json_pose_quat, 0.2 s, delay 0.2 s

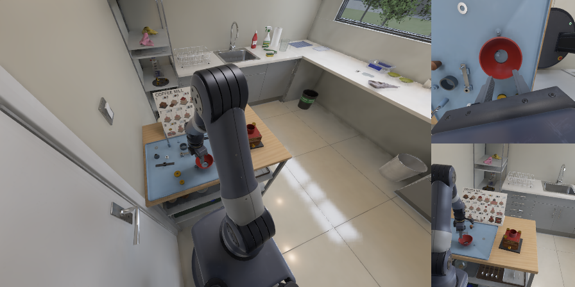R 454 40 100, -1 -2 -100, -96 -27 1, 42. Base. Camera 13 125 747, 60 -24 -76, -38 -93 0
{"arm": {"position": [0.454, 0.040, 0.100], "rotation": [0.009, 0.796, -0.605, 0.001], "gripper": 0.042}, "base": [0.000, 0.000, 0.000]}

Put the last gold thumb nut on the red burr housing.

{"arm": {"position": [0.411, 0.142, 0.077], "rotation": [0.004, 0.907, -0.421, -0.002]}}
